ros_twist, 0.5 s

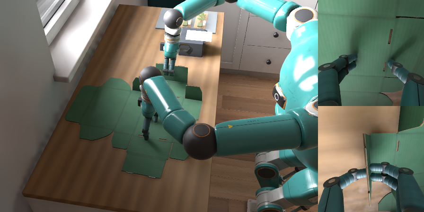R 551 -187 47, 1 15 -99, 6 99 15, 1, tips 0 -13 128, 12 5 129, -12 5 129. L 585 86 19, 5 -1 -100, 6 100 -1, 71, tips 0 48 145, 12 -39 145, -12 -43 146. Base. Camera 403 896 951, 13 -70 -71, -99 -17 -1

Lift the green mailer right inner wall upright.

right_twist: {linear: {x: 0.000, y: 0.000, z: 0.000}, angular: {x: 0.00, y: 0.00, z: 0.00}}
right_gripper: {position: 0.000}
right_thumb: {thumb_x: 0.000, thumb_y: 0.009, thumb_z: -0.001}
right_index: {index_x: 0.000, index_y: -0.007, index_z: -0.002}
right_middle: {middle_x: 0.000, middle_y: -0.007, middle_z: -0.002}
left_twist: {linear: {x: 0.000, y: 0.000, z: 0.000}, angular: {x: 0.00, y: 0.00, z: 0.00}}
left_gripper: {position: 0.074}
left_thumb: {thumb_x: 0.000, thumb_y: 0.000, thumb_z: 0.000}
left_index: {index_x: 0.000, index_y: 0.000, index_z: 0.000}
left_middle: {middle_x: 0.000, middle_y: 0.000, middle_z: 0.000}
cmd_vel: {linear: {x: 0.000, y: 0.000}, angular: {z: 0.000}}
